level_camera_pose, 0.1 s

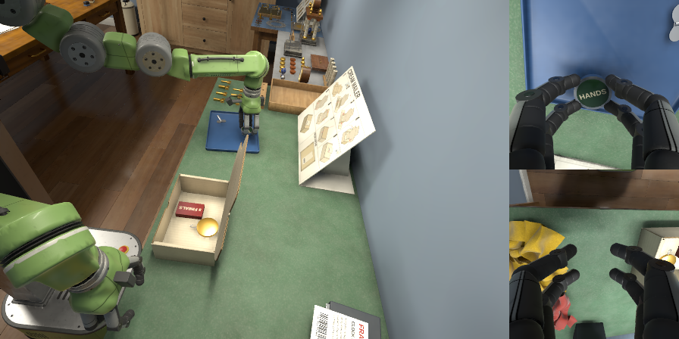R -176 541 190, 8 99 14, 4 -14 99, 40, tips 19 -28 147, 18 28 147, -18 28 147, -18 -28 147. L 47 634 862, -1 100 0, -24 0 97, 29, tips 19 20 146, 18 -25 146, -18 -24 146, -18 21 146. Base. Camera 1495, 8 70 71, 99 -12 0
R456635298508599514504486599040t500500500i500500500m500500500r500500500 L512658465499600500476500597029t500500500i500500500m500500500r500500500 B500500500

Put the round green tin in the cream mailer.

L511656464499600500476500597014t500488496i500518495m500517495r500485495
